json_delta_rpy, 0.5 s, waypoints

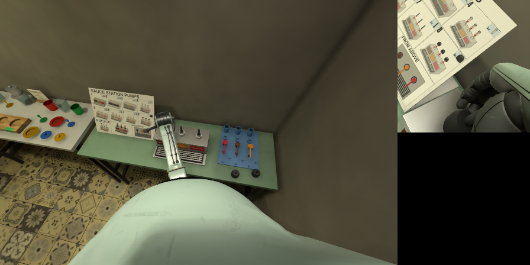R 694 114 137, 1 -1 -100, 99 15 0, 51, tips 19 21 148, 31 91 150, 8 91 149, -14 49 79. Base. Head -8 56. Camera 100 -10 945, 55 -8 -83, -14 -99 0

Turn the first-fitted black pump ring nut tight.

{"arm": {"position": {"x": 0.1, "y": -0.6, "z": -1.1}, "rotation": {"roll": 0.3, "pitch": 0.3, "yaw": 35.3}, "thumb": {"thumb_x": 0.2, "thumb_y": -0.1, "thumb_z": 0.0}, "index": {"index_x": 0.0, "index_y": -0.5, "index_z": -0.3}, "ring": {"ring_x": 0.0, "ring_y": -0.2, "ring_z": -0.1}}, "base": {"forward": 0.1, "left": 0.0, "turn_left": 0.0}}
